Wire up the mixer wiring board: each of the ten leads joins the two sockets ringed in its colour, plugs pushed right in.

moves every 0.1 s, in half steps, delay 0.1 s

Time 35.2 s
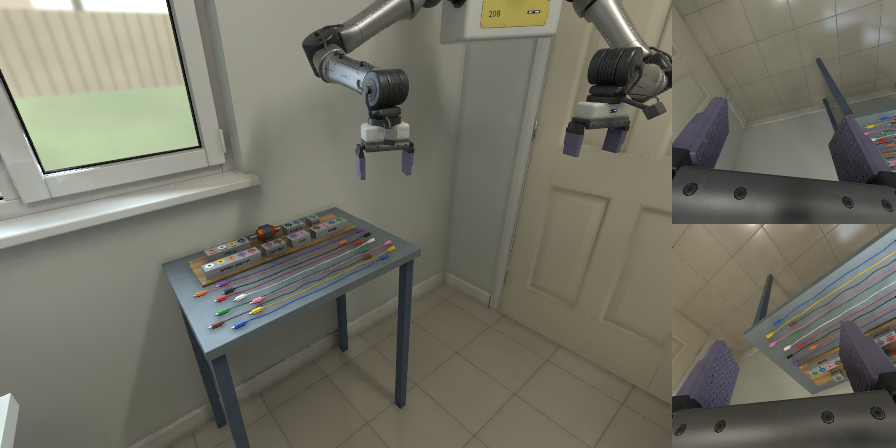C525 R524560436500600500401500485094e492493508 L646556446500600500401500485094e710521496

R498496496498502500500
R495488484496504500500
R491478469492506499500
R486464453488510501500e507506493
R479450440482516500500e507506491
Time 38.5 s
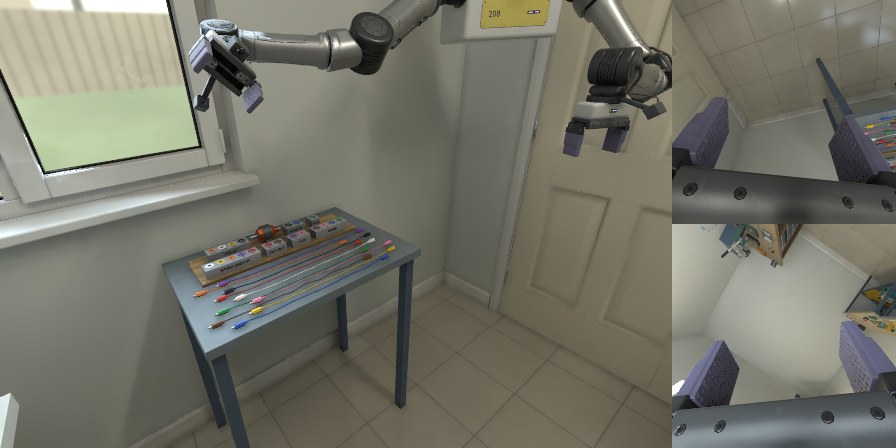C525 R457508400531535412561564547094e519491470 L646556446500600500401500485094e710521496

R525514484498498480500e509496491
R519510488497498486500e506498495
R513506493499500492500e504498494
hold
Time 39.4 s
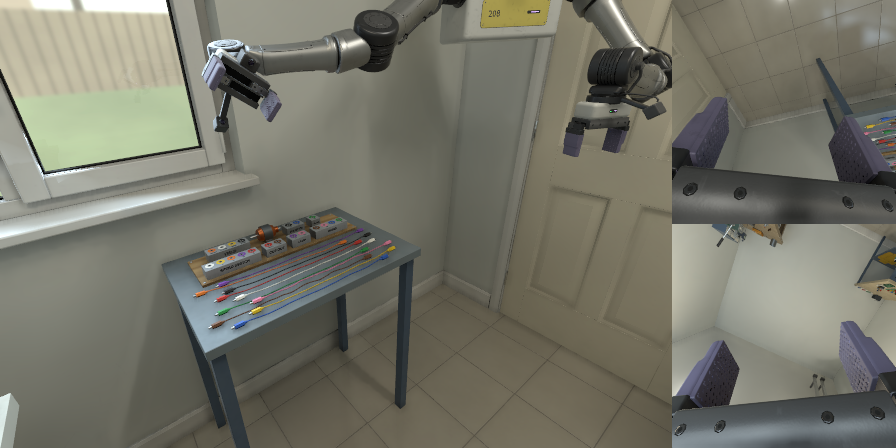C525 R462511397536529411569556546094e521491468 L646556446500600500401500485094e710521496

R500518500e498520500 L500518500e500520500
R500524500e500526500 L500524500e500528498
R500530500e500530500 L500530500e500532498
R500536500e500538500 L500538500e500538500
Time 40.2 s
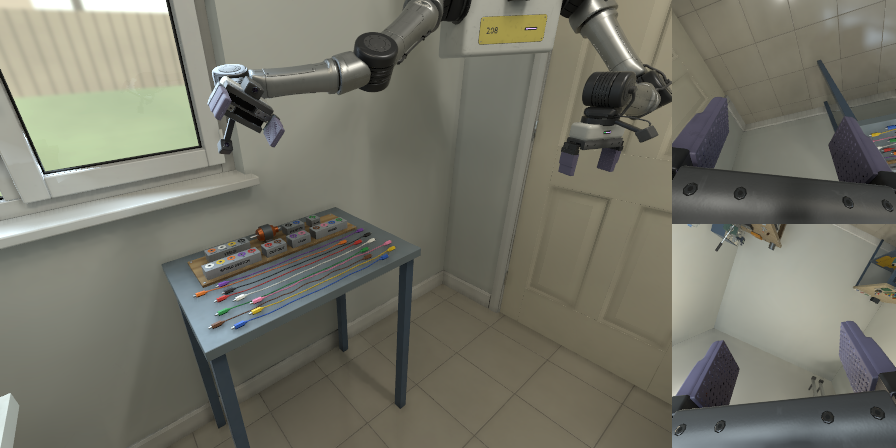C525 R462525397536529411569556546094e521505469 L646570446500600500401500485094e710535496

R500540500e498540500 L500540500e500540500
R500538500e500538500 L500538500e500540500
R500540500e500538500 L500540500e500540500
R500538500e500540500 L500538500e500540498
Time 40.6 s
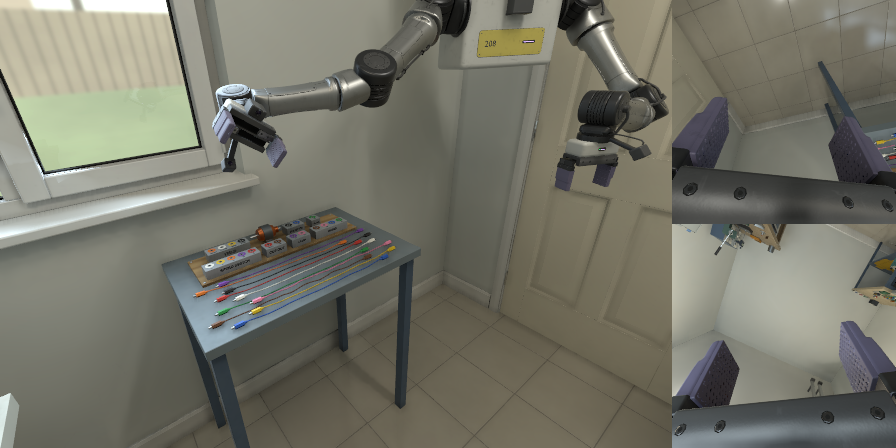C525 R462534397536529411569556546094e521513469 L646579446500600500401500485094e710543496

R500540500e500542500 L500540500e500542498
R500542500e500542500 L500542500e500542500
R502542500e500540500 L500542500e500542500
R500540500e500540500 L500540500e500540500
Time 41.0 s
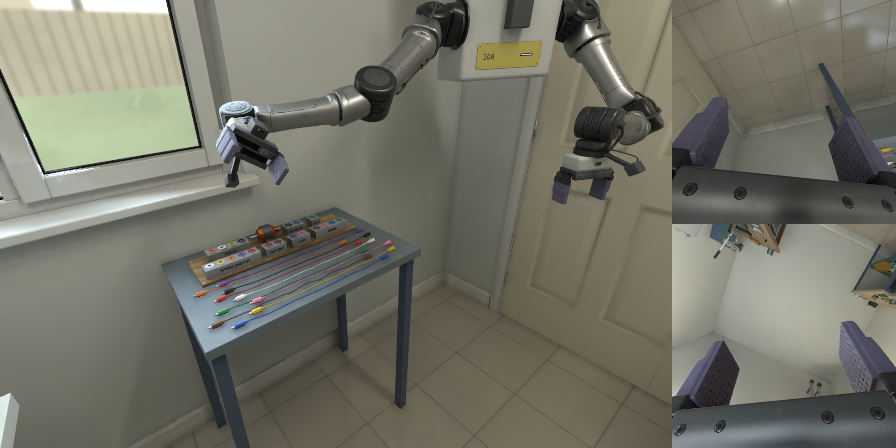C525 R462543397536529411569556546094e521522469 L646587446500600500401500485094e710552496

R500538500e498540500 L500538500e500540498
R500538500e498540500 L500538500e500540498
R500540500e500540500 L500540500e500540500
R500542500e498540500 L500540500e500540500
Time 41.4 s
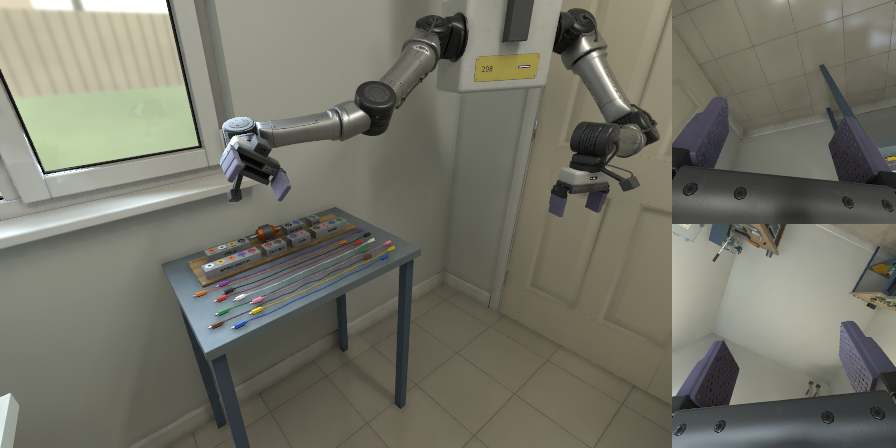C525 R462551397536529411569556546094e521530469 L646596446500600500401500485094e710560496

R500540500e498540500 L500540500e500540500
R500540500e498540500 L500540500e500540500
R500540500e500540500 L500542500e500540500
R500542500e498540500 L500542500e500542500
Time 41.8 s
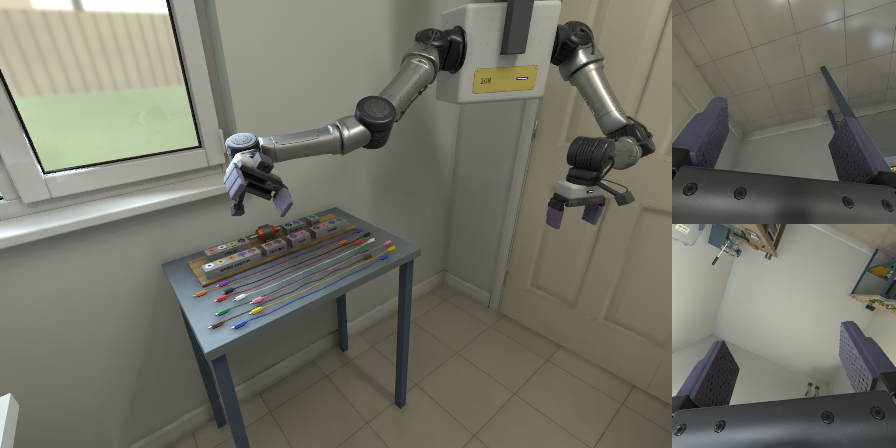C525 R462560397536529411569556546094e521539469 L646604446500600500401500485094e710569496

R500542500e500540500 L500540500e500542500
R500540500e500540500 L500540500e500542500
R500540500e500540500 L500540500e500540500
R500540500e500540500 L500540500e500540500
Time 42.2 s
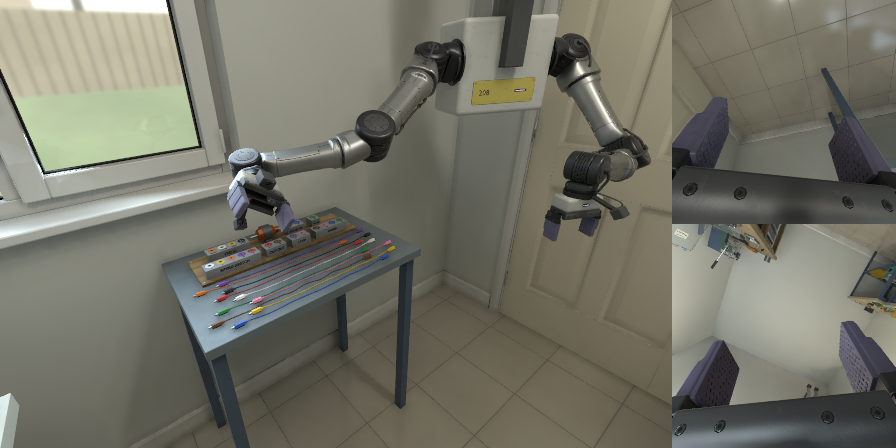C525 R462568397536529411569556546094e521547469 L646613446500600500401500485094e710577496

R500540500e500540500 L500540500e500540500
R500538500e500540500 L500540500e500540500
R500538500e500540500 L500538500e500540498
R500538500e500540500 L500538500e500540498
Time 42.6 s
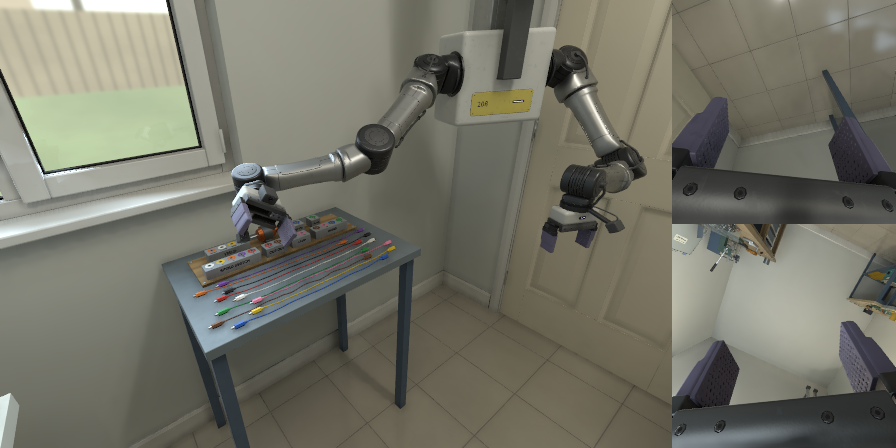C525 R462576397536529411569556546094e521556469 L646621446500600500401500485094e710586496

R500542500e500540500 L500540500e500542500
R500540500e500540500 L500540500e500542500
R500540500e500542500 L500540500e500542500
R500540500e500542500 L500540500e500542498
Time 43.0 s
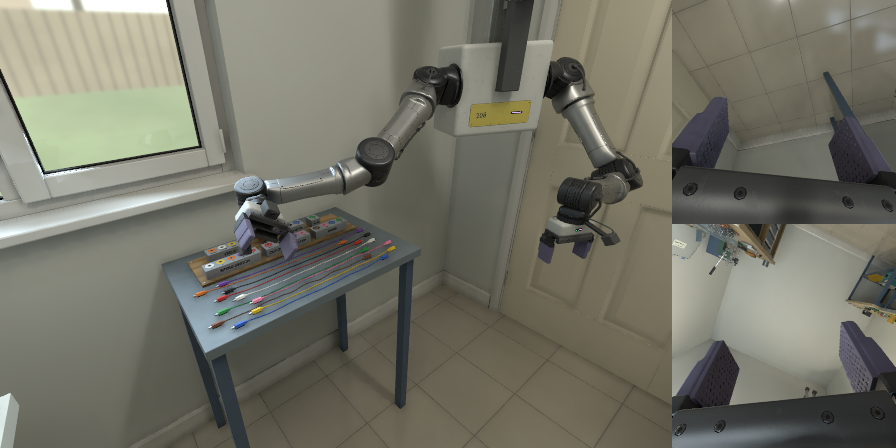C525 R462585397536529411569556546094e521564469 L646630446500600500401500485094e710595496

R500544500e500542500 L500544500e500542500
R500542500e500542500 L500542500e500542500
R500542500e500542500 L500542500e500542500
R500542500e500542500 L500542500e500542500
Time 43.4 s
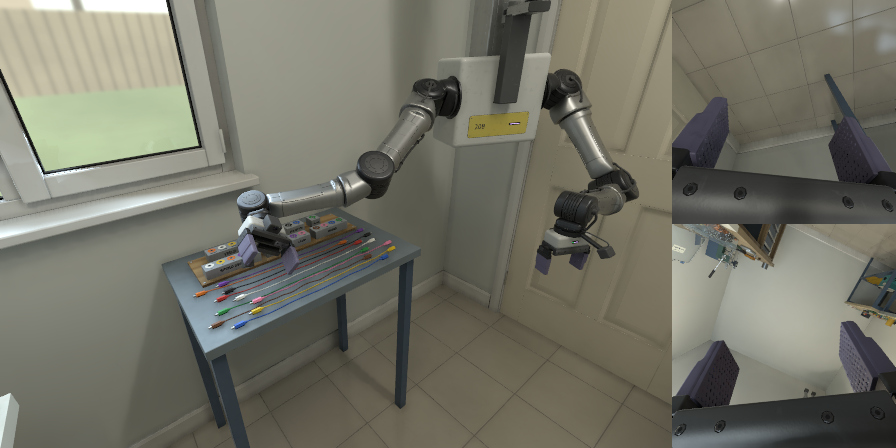C525 R462594397536529411569556546094e521573469 L646638446500600500401500485094e710603496

R500544500e498542500 L500544500e500542500
R500540500e500542500 L500542500e500542500
R500540500e500542500 L500540500e500542500
R500538500e500540498 L500538500e500540498
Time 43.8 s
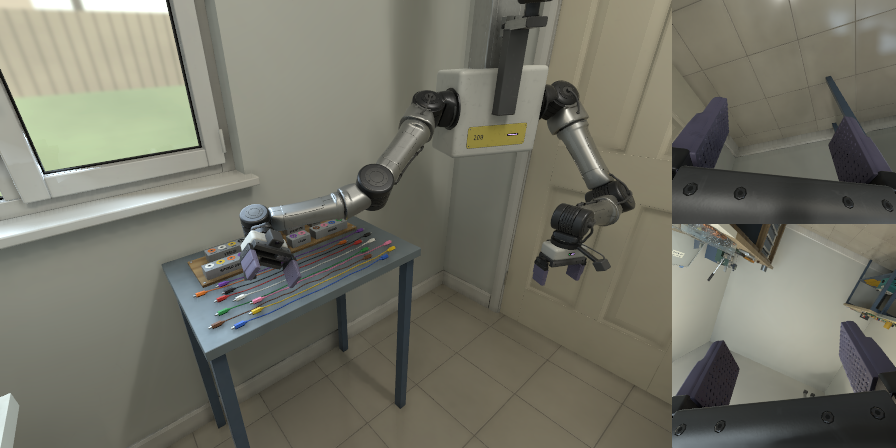C525 R462602397536529411569556546094e521582469 L646647446500600500401500485094e710612496

R500536500e500538498 L500534500e500540498
R500528500e502534496 L500526500e500536496
R500520500e500526498 L500520500e500526498
R500512500e500516500 L500514500e500514498
